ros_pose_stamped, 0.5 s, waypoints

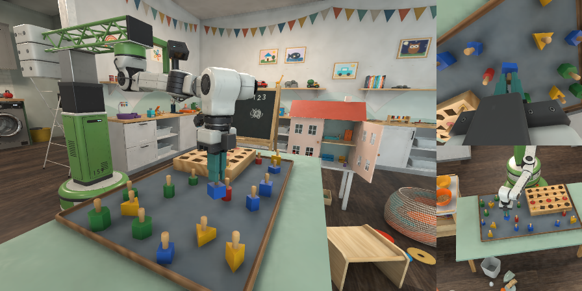R 948 -303 852, 0 0 -100, -28 -96 0, 12. Base. Camera 1152 -730 1050, -41 88 -24, 90 43 3
pose: {position: {x: 0.9481, y: -0.3029, z: 0.8524}, orientation: {x: -0.990, y: 0.142, z: -0.002, w: 0.001}}
gripper: {position: 0.0123}
base: {forward: 0.0000, left: 0.0000, turn_left: 0.000}

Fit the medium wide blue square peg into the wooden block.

pose: {position: {x: 0.8893, y: -0.2355, z: 0.9000}, orientation: {x: -0.998, y: 0.057, z: 0.000, w: -0.001}}
gripper: {position: 0.0003}
